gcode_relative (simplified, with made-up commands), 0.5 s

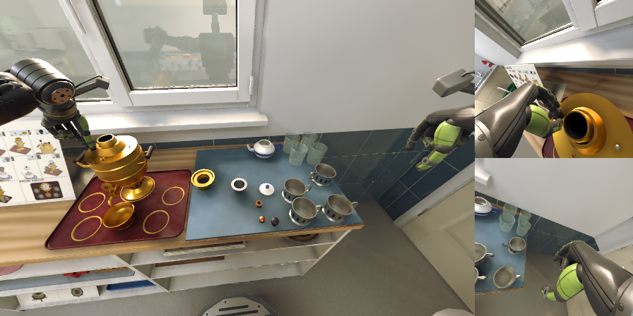R 341 -441 303, -1 -1 -100, 88 -48 0, 38, tips 15 10 124, 15 84 125, 6 43 74, -10 40 66, -22 39 60. L 551 408 244, -1 1 -100, -62 -78 0, 21, tips 15 -28 124, 24 -64 125, 6 -64 125, -10 -40 66, -21 -39 59. Base. Head -6 42. Camera 104 -9 544, 74 -7 -67, -10 -100 0

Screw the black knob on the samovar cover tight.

T1 G91 G1 X-0.2 Y0.3 Z0.2 A0.0 B0.0 C0.0 S38.1
T2 G91 G1 X-0.6 Y1.0 Z-0.7 A-0.3 B-0.2 C-33.3 S2.7
T2 M100 (thumb) 2.0 -16.3 -6.2
T2 M100 (index) -1.2 8.3 -3.0
T2 M100 (middle) -1.0 9.3 -3.7
T2 M100 (ring) 0.1 0.3 -2.9
T2 M100 (little) 0.2 -0.1 -3.1
